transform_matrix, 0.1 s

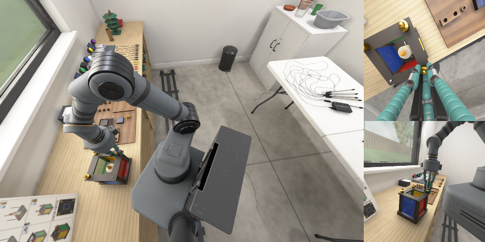R 363 49 172, -1 -1 -100, 71 -71 0, 20. Base. Camera -31 106 839, 23 -48 -85, -90 -43 0
matrix: 0.708 0.706 -0.006 0.363 0.706 -0.708 -0.005 0.049 -0.008 -0.001 -1.000 0.172; gripper: 0.020
base: 0.000 0.000 0.000

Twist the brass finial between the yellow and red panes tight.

matrix: 0.714 0.700 -0.010 0.363 0.700 -0.714 0.003 0.049 -0.005 -0.009 -1.000 0.171; gripper: 0.033
